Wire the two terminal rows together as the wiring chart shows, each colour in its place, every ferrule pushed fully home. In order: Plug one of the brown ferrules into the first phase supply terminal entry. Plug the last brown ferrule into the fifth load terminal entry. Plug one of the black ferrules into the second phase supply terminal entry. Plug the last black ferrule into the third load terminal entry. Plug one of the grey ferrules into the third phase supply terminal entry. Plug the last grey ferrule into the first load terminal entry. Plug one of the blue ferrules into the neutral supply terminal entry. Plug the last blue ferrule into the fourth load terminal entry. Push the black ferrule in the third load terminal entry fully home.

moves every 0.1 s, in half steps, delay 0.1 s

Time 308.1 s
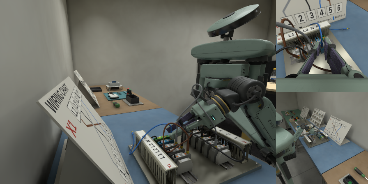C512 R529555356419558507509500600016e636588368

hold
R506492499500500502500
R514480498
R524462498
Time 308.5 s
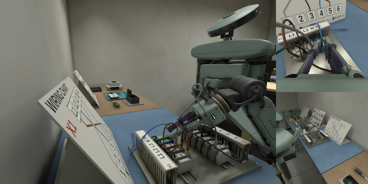C512 R531553355419558507509500600016e636587368

R530444499499500496500
R528424497498500488500
R520412499499500482500
R513408504500496476500
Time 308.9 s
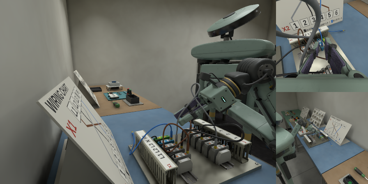C512 R537538355423564507509500600016e638571361

R502416510499490472500
R483444521498478474500
R467470532498466478500
R454498542498454486500
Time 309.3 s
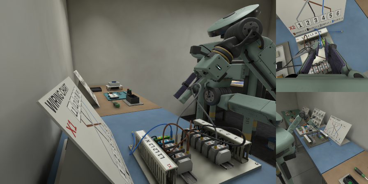C512 R534525359437578495493500600016e633544357

R448516550497446492500e463432498
R444526552500444498500e453444498
R442530554505444503500
R442536554512446508500
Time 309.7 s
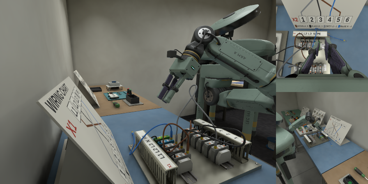C512 R522530370447580471453501588016e623530356

R443540556518446513500
R446542552528452509500e447454509
R448546551535454504500e443456512
R455544548538456498500e427476512
